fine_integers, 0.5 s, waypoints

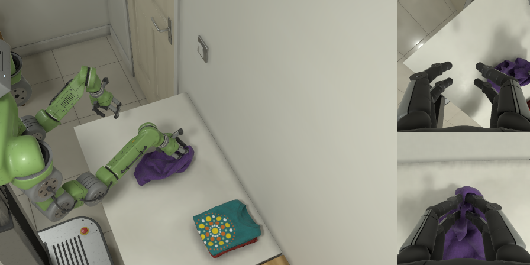R 647 6 96, 60 4 -80, 3 -100 -3, 0, tips 19 -7 148, 18 8 148, -18 6 147, -18 -9 148. L 417 263 180, 26 0 -97, 74 -64 20, 44, tips 18 30 146, 18 -30 147, -18 -30 147, -18 30 147. Base. Camera 181 -985 1658, 29 53 -79, 90 -43 5
64727,607,9621,-29485,-246,-9753,0,1920,-730,14781,1842,819,14810,-1842,577,14705,-1842,-920,14810,41723,26301,18026,27292,12717,3569,4380,1834,2981,14649,1842,-2998,14678,-1842,-2999,14678,-1842,2955,14669,0,0,0

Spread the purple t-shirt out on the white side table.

69222,-1082,6669,-30106,-409,-8994,0,1825,2523,12615,1842,-3720,11445,-1842,-3560,11461,-1842,3428,11568,41715,26298,18025,27272,12742,3574,4422,1834,3000,14701,1842,-3031,14689,-1842,-3031,14689,-1842,2960,14645,3,-7,1
